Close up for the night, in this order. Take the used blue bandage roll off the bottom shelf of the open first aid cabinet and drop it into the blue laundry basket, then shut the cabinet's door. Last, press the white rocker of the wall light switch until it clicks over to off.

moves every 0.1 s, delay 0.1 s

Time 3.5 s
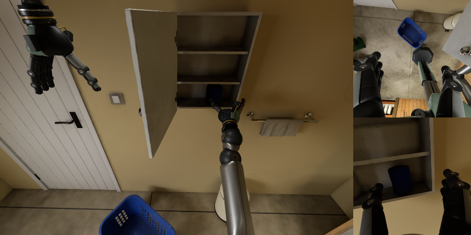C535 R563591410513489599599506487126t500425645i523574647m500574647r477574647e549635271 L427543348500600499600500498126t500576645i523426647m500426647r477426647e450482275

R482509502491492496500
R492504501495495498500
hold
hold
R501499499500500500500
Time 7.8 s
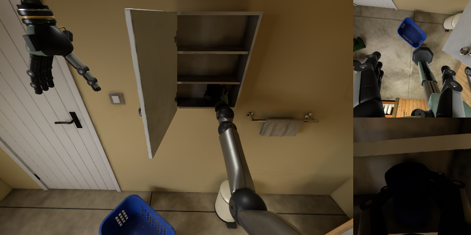C535 R558592443502500600600500498065t500455645i523537646m500538646r477537646e555615297 L427543347500600499600500498126t500576645i523426647m500426647r477426647e450481274

R499492477t500504499i500495500m500494500r500495500e501513487
R499497463t500504500i500496500m500496500r500496500
R498497452500500500500t500504500i500497500r500497500
R499498449t500504500m500497500
R498498450t500504500
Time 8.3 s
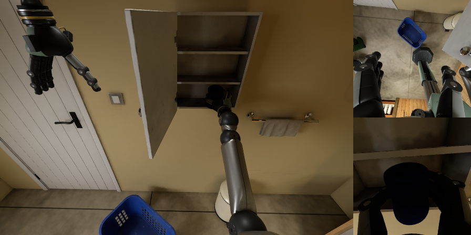C535 R558590426502500600600500498069t500451645i523537647m500537647r477537647e553625286 L427543347500600499600500498126t500576645i523426647m500426647r477426647e450481274

R498499459t500504500i500497500r500497500
R499499471
R500499484m500497500r500498500
Ri500497500
hold
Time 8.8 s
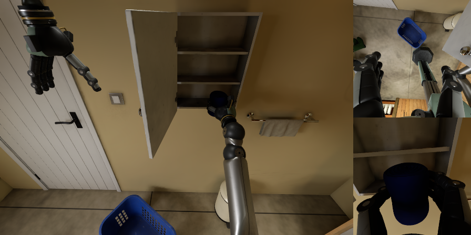C535 R557590411502500600600500498072t500449644i523538647m500538647r477538647e551634273 L427543348500600499600500498126t500576645i523426647m500426647r477426647e450482275

Rt500505501
hold
hold
hold
R492509492499496497500t500506500e506505494
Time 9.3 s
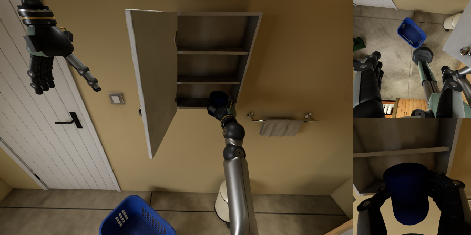C535 R557590411502500600600500498073t500448645i523538647m500538647r477538647e551634273 L427543348500600499600500498126t500576645i523426647m500426647r477426647e450482274

R482521485497493494500e509509485
R473535482495490492500
R466546482493486490500
R463552484491485489500
R464551486490485489500
